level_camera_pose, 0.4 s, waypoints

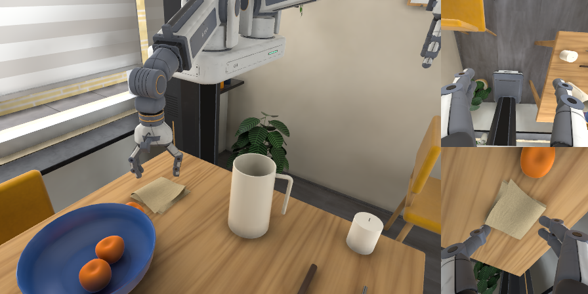R -156 443 626, 1 100 1, -100 1 1, 81, tips 0 -50 146, 12 49 147, -12 49 147. L 529 139 726, 0 100 0, -57 0 -82, 126, tips 0 75 145, 12 -74 147, -12 -74 147. Camera 1243, 2 50 87, 100 -3 0
R461611407501600501400501501081t500500500i500500500m500500500 L632535432500600500443500418126t500500500i500500500m500500500

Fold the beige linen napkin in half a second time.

R465626407500600500402500482083m500501500
